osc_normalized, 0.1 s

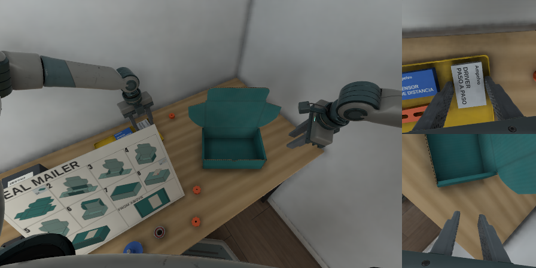R 526 -286 949, 25 12 -96, 94 -27 21, 35. L 637 316 825, 0 0 -100, 67 -74 0, 61. Base. Head 5 53. Camera 130 6 1480, 60 5 -80, 9 -100 0

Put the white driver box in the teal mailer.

[0.000, 0.000, 0.000, 0.000, 0.000, 0.000, 0.45, 0.000, 0.000, 0.000, 0.000, 0.000, 0.000, 0.14, 0.000, 0.000, 0.000, 0.000, 0.000]
